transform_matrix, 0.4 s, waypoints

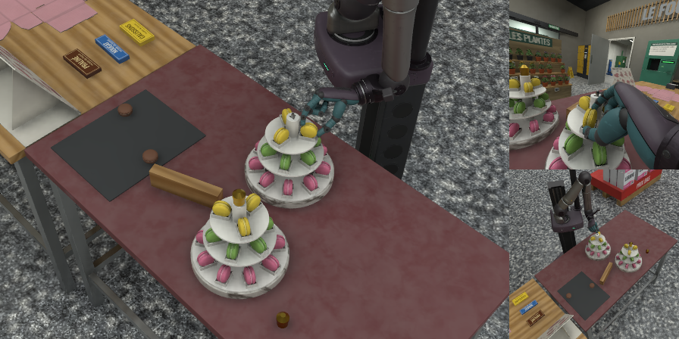R 251 286 191, 65 37 -67, 76 -40 52, 22, tips 15 21 124, 15 70 125, 7 45 63, -10 43 56, -22 42 51. Base. Camera 665 1454 1439, -15 -64 -75, -98 22 1
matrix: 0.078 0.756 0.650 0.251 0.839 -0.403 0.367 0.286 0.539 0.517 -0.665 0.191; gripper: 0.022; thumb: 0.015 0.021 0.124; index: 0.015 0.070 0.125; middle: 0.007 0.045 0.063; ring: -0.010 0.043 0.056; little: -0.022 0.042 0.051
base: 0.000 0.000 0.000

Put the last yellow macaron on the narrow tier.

matrix: 0.078 0.756 0.650 0.251 0.838 -0.403 0.367 0.286 0.539 0.517 -0.665 0.193; gripper: 0.028; thumb: 0.015 0.016 0.124; index: 0.015 0.075 0.125; middle: 0.007 0.044 0.063; ring: -0.011 0.044 0.055
